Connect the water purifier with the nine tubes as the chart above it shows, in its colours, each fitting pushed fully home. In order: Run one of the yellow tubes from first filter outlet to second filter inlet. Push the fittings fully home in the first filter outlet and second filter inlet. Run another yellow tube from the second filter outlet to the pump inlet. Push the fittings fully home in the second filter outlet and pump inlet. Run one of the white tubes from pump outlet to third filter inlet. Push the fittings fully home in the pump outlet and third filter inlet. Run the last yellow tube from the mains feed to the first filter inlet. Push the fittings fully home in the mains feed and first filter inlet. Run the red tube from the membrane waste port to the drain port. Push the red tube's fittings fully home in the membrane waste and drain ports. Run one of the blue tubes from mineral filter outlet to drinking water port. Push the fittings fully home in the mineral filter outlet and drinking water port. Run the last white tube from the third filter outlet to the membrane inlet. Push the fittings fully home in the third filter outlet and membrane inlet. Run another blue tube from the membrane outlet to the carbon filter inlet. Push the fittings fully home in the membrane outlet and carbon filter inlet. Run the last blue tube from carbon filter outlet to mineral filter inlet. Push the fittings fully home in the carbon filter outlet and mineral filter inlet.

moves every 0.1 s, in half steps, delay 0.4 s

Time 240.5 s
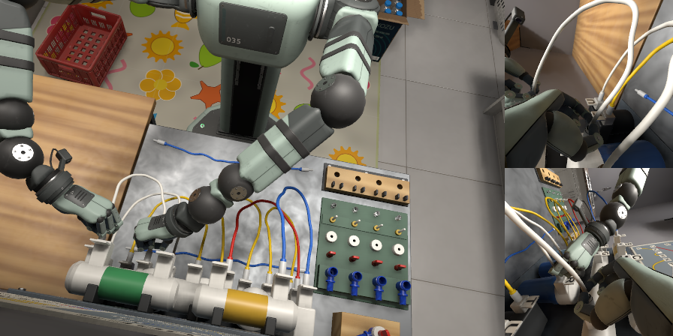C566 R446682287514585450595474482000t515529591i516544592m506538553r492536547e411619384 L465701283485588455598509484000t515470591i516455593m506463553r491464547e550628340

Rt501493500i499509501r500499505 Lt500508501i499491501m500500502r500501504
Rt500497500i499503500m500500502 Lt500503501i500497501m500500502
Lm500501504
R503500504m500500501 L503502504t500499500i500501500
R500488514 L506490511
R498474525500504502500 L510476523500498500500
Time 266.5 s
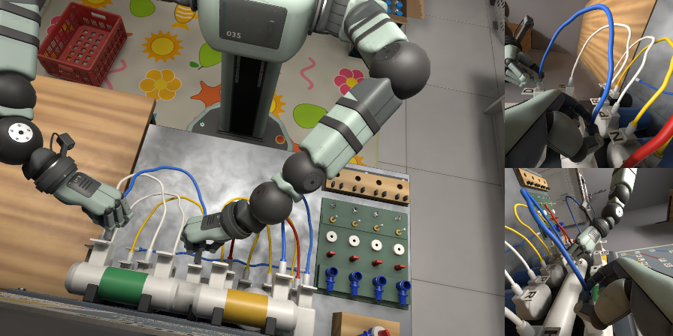C566 R454661285515585450595473483000t516530590i516544591m505538553r492535547e416614383 L491680279484588455598509483000t515470589i516456591m506462553r492465547e570615343

R498500488 Li503513492
R498500488
R499500496 L503500493
R501500506 L505500503
R503500516 L506500513
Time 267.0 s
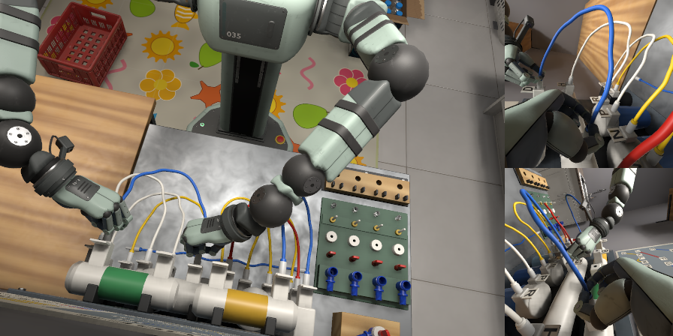C566 R454662283515585450595473483000t516530590i516544591m505538553r492536547e416614382 L491680278484588455598509483000t515471589i516456591m506462553r492464547e570615343

R504500522 L505500519
R505500519 L505500517
Rt501513493i503487492r499501500 L505500515
R505498515t501514492i503486491
hold
Ri503486490
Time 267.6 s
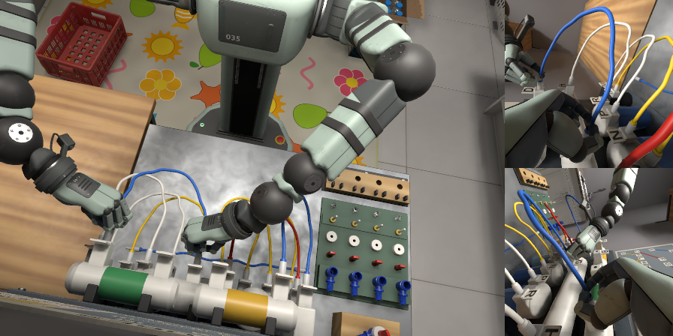C566 R454662285515585449595473482000t515530590i516545592m505538553r492536547e415612386 L491680279484588454598509484000t515470590i516456592m506462553r492464547e572612344

Rt501515491
hold
Rt501510494i502492493m500500502r501499502 Lt501490495i502508494m500501502r500500502
Rt500501498i500502498m500499506r501498505 Lt500499498i500497498m500500505r500502505
Rt499494500i499510499m500499507r500499506 Lt500506500i499490499m500502507r500501506
Rt500492501i499511500m500500504r500498506 Lt500507500i499489499m499501507
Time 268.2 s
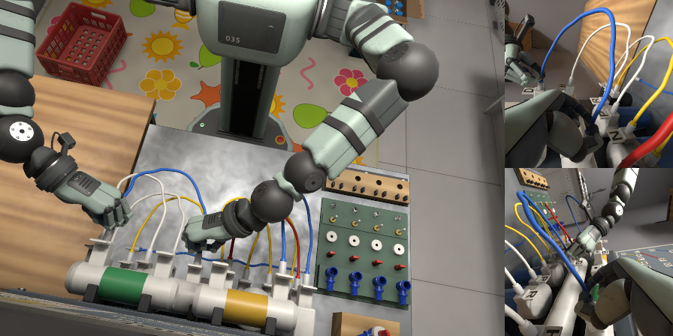C566 R454662285515585449595473482000t515530591i516545592m505538553r491537547e414612387 L492680279484588454598509484000t515470591i516456592m506462553r492464547e573612345

Rt501492500m500500502r500499504 Lt501507500r500501504
Rt500497500i499503500m500500503 Lt500503500r500501503
Rr500500501 Li500500501
Lt500499500e484536480
Le494544477
Le500552474
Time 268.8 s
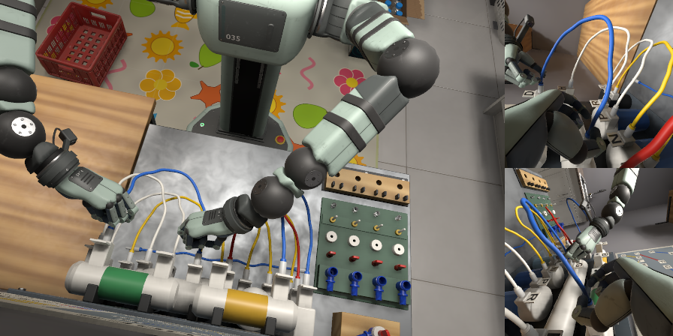C566 R455661287515585449595473483009t514525591i515554592m505537559r492534554e414612387 L492680281484588454598509483008t514475590i515446591m505464561r492465553e573611345

Le500556474
Le495558472
Le492558475
Le486556476
Le484556478
